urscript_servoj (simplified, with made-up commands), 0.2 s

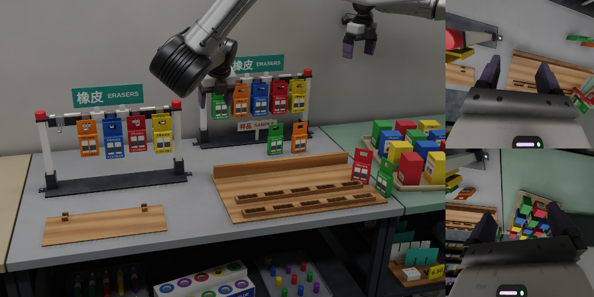R joints 20 49 -38 106 51 -91 32, 431 -329 1155, 0 1 -100, 7 -100 -1, 94. L joints 0 46 -37 118 23 -71 38, 365 266 1099, 34 -6 -94, -17 -99 0, 66. Torso joints 719. Base. Camera -835 868 1583, 80 -42 -43, -46 -89 0
right: servoj([0.3551, 0.8550, -0.6578, 1.8518, 0.8865, -1.5833, 0.5622])
right: rq_move(0)
left: servoj([0.0015, 0.8101, -0.6466, 2.0631, 0.4025, -1.2319, 0.6583])
left: rq_move(76)
set_torso([0.719])
set_base([0.000, 0.000, 0.0000])

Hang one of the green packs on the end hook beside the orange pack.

right: servoj([0.3550, 0.8554, -0.6572, 1.8514, 0.8875, -1.5826, 0.5614])
left: servoj([0.0488, 0.6402, -0.7211, 2.0202, 0.2749, -1.3260, 0.6968])
